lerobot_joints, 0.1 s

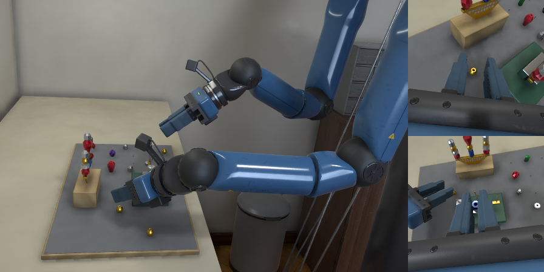R joints -39 4 112 -22 -69 -155, 533 49 182, 77 17 -62, 22 -98 0, 12. L joints 9 4 89 45 -54 122, 608 165 68, 68 -48 -55, -58 -82 0, 28. Torso joints 690. Camera 474 943 514, -3 -93 -36, -100 0 9
{"right_j1.pos": -38.9, "right_j2.pos": 3.6, "right_j3.pos": 112.4, "right_j4.pos": -22.0, "right_j5.pos": -68.8, "right_j6.pos": -154.6, "right_grip.pos": 13, "left_j1.pos": 8.6, "left_j2.pos": 3.8, "left_j3.pos": 88.6, "left_j4.pos": 45.4, "left_j5.pos": -54.4, "left_j6.pos": 121.8, "left_grip.pos": 30, "t1.pos": 689.5}

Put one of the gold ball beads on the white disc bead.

{"right_j1.pos": -38.7, "right_j2.pos": 3.9, "right_j3.pos": 112.0, "right_j4.pos": -21.9, "right_j5.pos": -68.6, "right_j6.pos": -154.7, "right_grip.pos": 0, "left_j1.pos": 8.6, "left_j2.pos": 3.8, "left_j3.pos": 88.2, "left_j4.pos": 45.5, "left_j5.pos": -54.2, "left_j6.pos": 121.6, "left_grip.pos": 30, "t1.pos": 689.5}
